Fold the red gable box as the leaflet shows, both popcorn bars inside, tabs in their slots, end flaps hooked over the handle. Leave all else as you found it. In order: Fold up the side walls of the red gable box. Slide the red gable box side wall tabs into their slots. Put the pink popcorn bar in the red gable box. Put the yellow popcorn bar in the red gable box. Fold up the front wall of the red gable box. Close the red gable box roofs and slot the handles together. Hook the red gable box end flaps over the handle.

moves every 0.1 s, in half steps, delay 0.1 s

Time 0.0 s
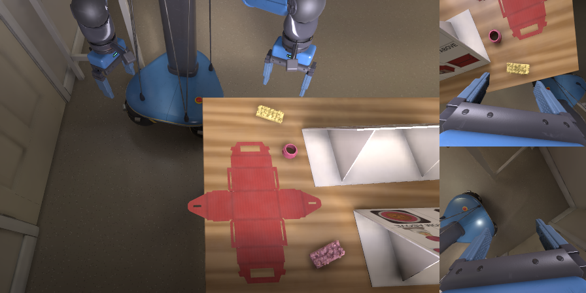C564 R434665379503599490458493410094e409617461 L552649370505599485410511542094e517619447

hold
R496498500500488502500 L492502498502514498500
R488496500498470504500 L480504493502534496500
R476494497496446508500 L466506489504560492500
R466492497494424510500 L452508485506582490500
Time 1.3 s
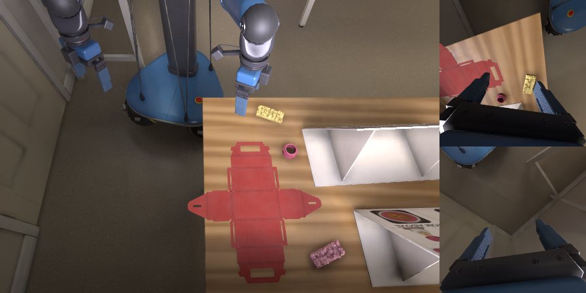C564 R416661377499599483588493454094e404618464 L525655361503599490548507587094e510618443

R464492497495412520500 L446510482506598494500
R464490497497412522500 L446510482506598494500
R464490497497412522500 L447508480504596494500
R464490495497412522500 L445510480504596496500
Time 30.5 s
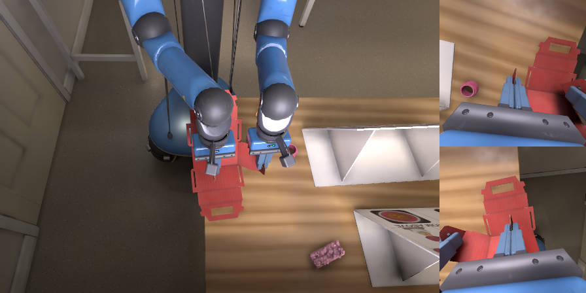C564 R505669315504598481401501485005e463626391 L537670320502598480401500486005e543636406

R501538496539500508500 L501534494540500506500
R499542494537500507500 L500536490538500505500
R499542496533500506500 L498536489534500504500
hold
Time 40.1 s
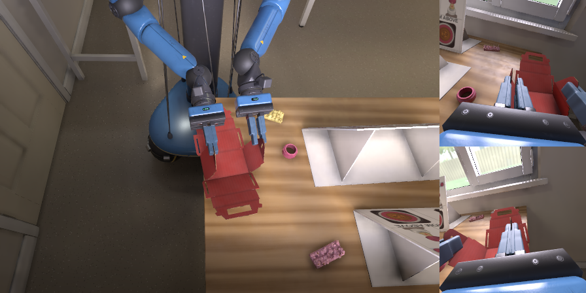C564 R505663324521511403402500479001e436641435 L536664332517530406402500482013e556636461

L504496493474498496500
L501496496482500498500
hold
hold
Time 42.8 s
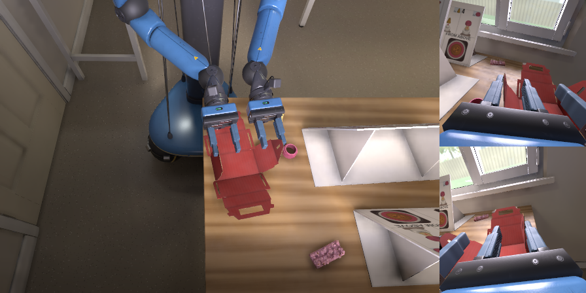C564 R513663324521511403402500479049e441641431 L545663331520510402402500480041e552636463

hold
hold
hold
R498500501 L500500502
R485506509 L497506512
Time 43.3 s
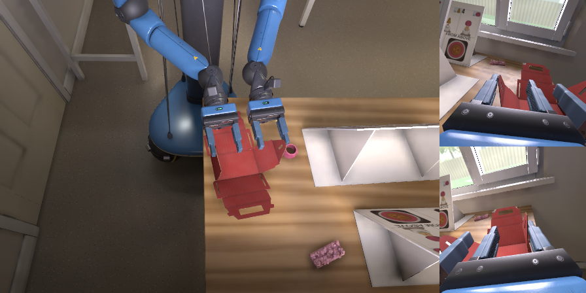C564 R513663325521511403402500479060e440641431 L545663331520510402402500480060e552636463

R476516515 L496516524
R477524517 L496524524
R484526515 L498526518500498500500
R492518508 L498516510
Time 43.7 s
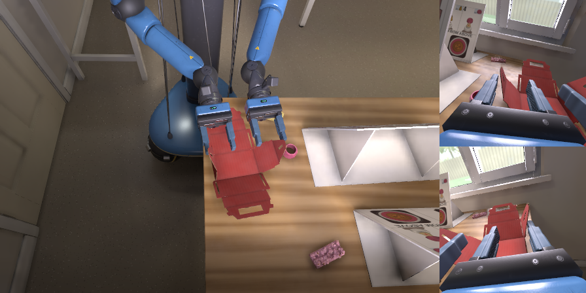C564 R509666327521511403402500479060e437641434 L545666335520510402402500480060e554635465

hold
hold
hold
R490504500500500500488 L499498498500502500490
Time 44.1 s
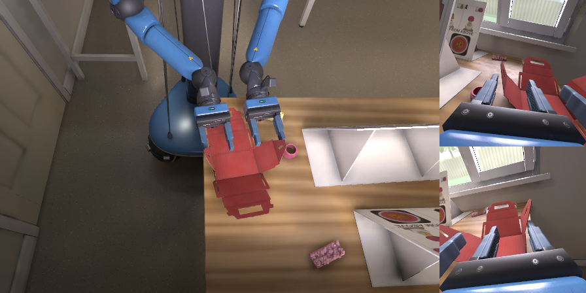C564 R508668328521511403402500479060e437641434 L544668336521510403402500479060e555635465

R480510499500500500462 L497498497
R477514501 L497498497
R482514500500502500500
R488510499
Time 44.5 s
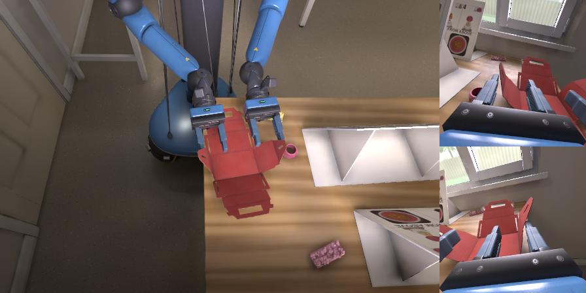C564 R505671328521511403402500479044e435641436 L544668336520510403402500480051e554635465

hold
hold
R500498500500500500478
hold
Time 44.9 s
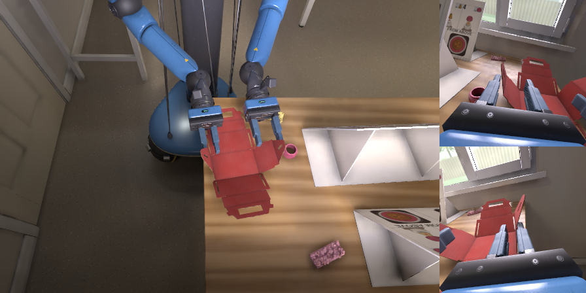C564 R504671328520511403402500480015e435641436 L544668336520510402402500480050e554635465

hold
hold
L498500500500500500489
L488500497
L479500495500500500474
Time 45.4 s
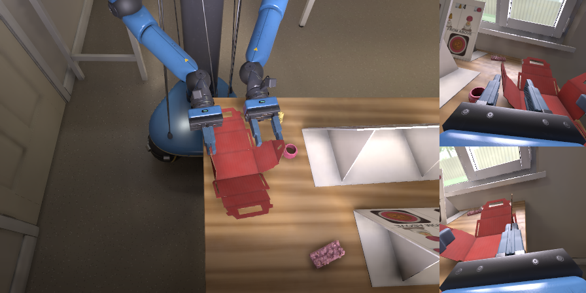C564 R503671328520511403402500480001e435641436 L544668336520510402402500480050e555635465

L472502495
L470502495500500500486
L475500494
L483500496
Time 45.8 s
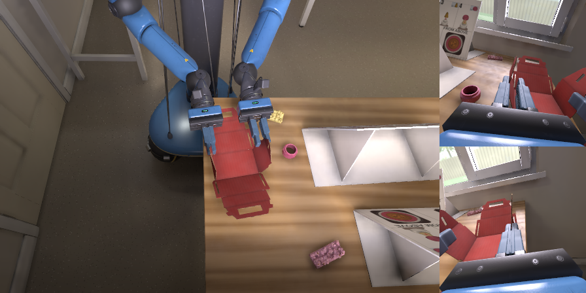C564 R503671328520511403402500480001e435641436 L539669335520510403402500480018e556636461

L490500498
hold
hold
L500500500500500500486
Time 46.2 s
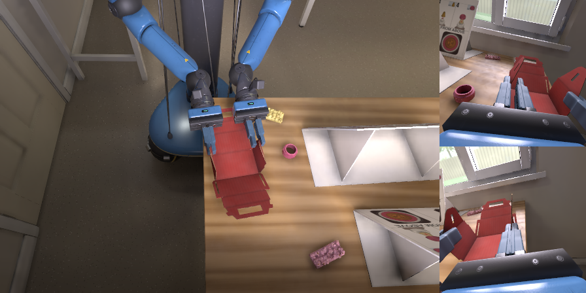C564 R503671328520511403402500480001e435641436 L536669334520510403402500480014e557637459

hold
hold
hold
hold
R500500500
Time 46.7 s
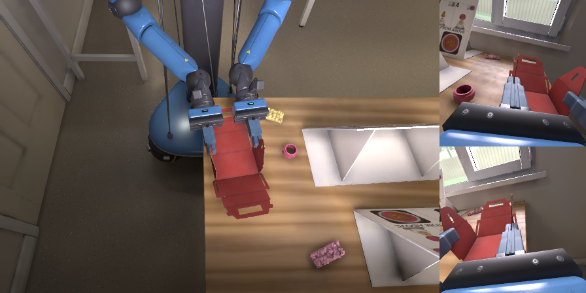C564 R504671328520511403402500480001e435641436 L536669334520510402402500480001e557637459

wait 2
R499492494512500503500 L501492494512500501500
R500486490524500504500 L503486488524500504500
R499482487528502505500 L504484484530502505500
R499482487531502508500 L504484484532502506500
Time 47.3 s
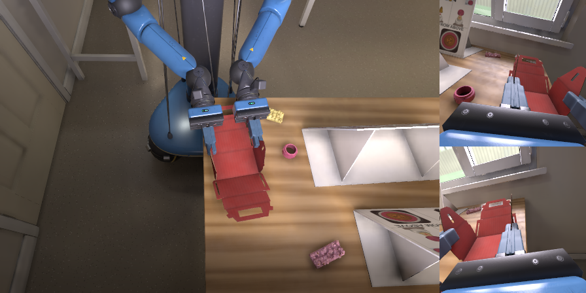C564 R504670327520519404402501480001e435641436 L536667332520519404402500480001e556637460

R501484486535502509500 L502486482535502507500
R499486485537502509500 L503486480538502505500
R499488485537500509500 L501490480540502506500
R499490485539500510500 L501492480540502506500
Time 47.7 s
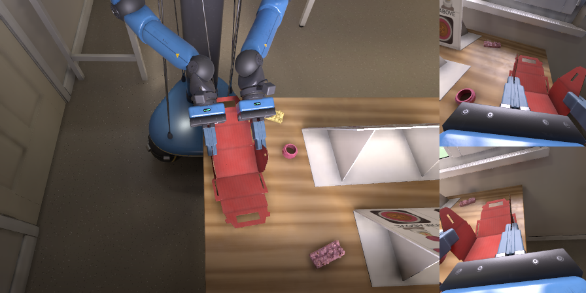C564 R504666324517544412402501482001e438641433 L537664328517543411402500481001e552638456

R500490484539502508500 L499494479540504506500
R498492485539502508500 L499496477540504506500
R498494485539502508500 L499498477540504506500
R498496483537502507500 L499502479540502506500
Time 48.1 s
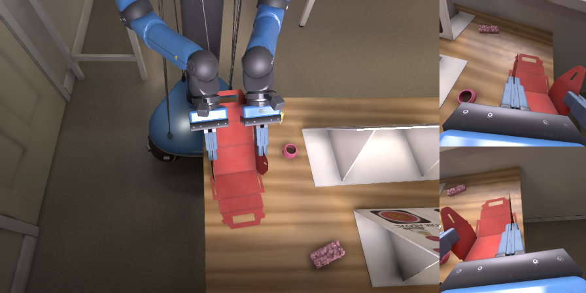C564 R504664321514566426402501483001e446640423 L536663324513565425401500483001e547640442

R498498483537502507500 L499504479538502505500
R498500483539502508500 L499506479540502506500
R498502483539502508500 L499506477540502506500
R498504483538502505500 L499508477538502505500
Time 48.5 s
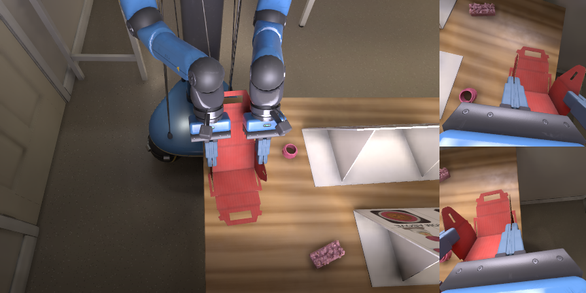C564 R503664317508587451401500485001e455635409 L536663319507587451401500486001e543640422

R498506483538502505500 L499510479538502505500
R498508483540502506500 L498512481540502506500
R498510483540502506500 L499516479540502506500
R498514481538502505500 L499518479538502505500
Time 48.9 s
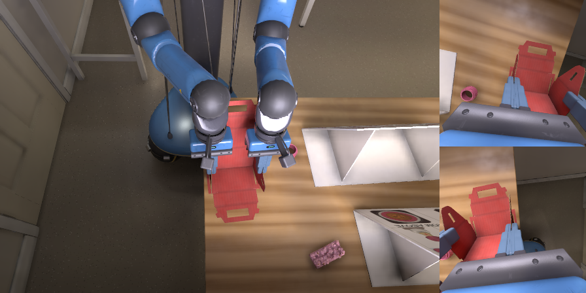C564 R503666313503598478401500487001e462627393 L535666314503598478401500487001e542634402

R501514480538500505500 L500518482538502503500
R501512480536500505500 L502516482536500503500
R502508484532500504500 L502512482532500504500
R501504486528500503500 L501508486528500505500
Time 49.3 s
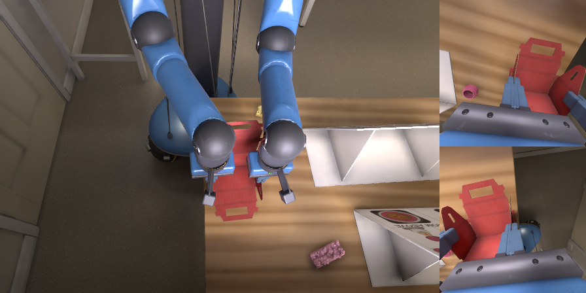C564 R503669309499600507401500488001e467613376 L535670310499600507401500488001e542625384

R502502492516500502500 L501504494516500502500
R499500504494500499500 L499500504494500499500
R499496514478500497500 L499496512478500497500
R497492520468500496500 L498490518468502496500
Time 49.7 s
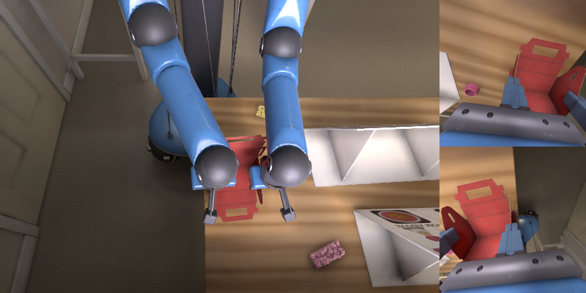C564 R503669306498598520401500488001e469604368 L536670308498598520401500488001e542620377

R498488516462498495500 L498484516462502495500
R498484508460498494500 L500480508460500494500
R498484500460500494500 L500480500460498494500
R500488490462500495500 L502484492460498494500
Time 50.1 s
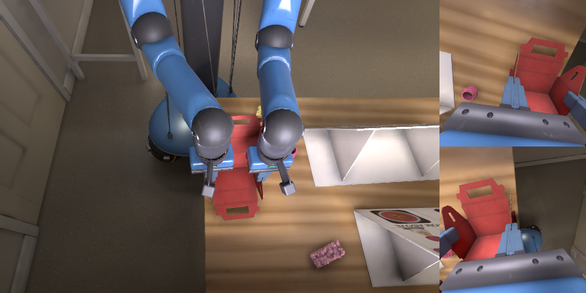C564 R503667310502600491401500487001e464621384 L535667311501600491401500488001e542630392

R502490484462498495500 L502486484462500495500
R503492478462498495500 L503486480462500495500
R502492474460498494500 L503488478460500494500
R503494472460498494500 L502490474460500494500
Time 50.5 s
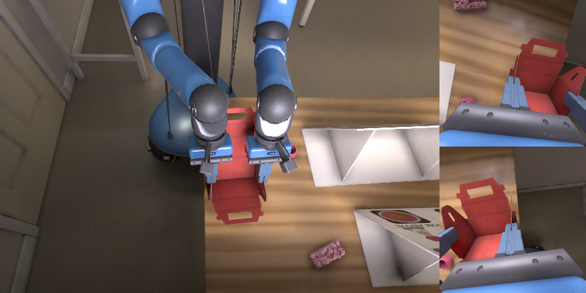C564 R503664306505593463401500487001e461629395 L536664308505593463401500487001e542635404

R503498470460498494500 L503494472460498494500
R502500467460498494500 L503496472460498494500
R502502467461498492500 L503498472460500494500
R504504468461498492500 L503500472461500492500
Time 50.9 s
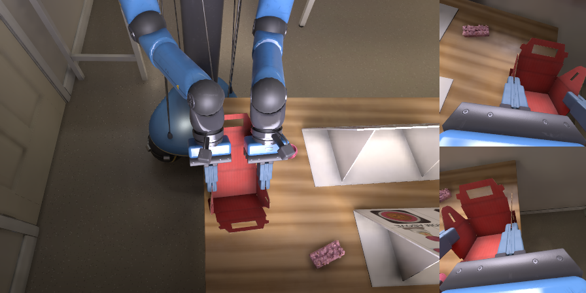C564 R504664299509578438401500485001e457633403 L536662302509578437401500486001e542638414

R501508469460500494500 L502502474461498492500
R500510473460500494500 L501506478460498494500
R499512477460498494500 L502508484460500494500
R500514484461498492500 L501508488461500492500
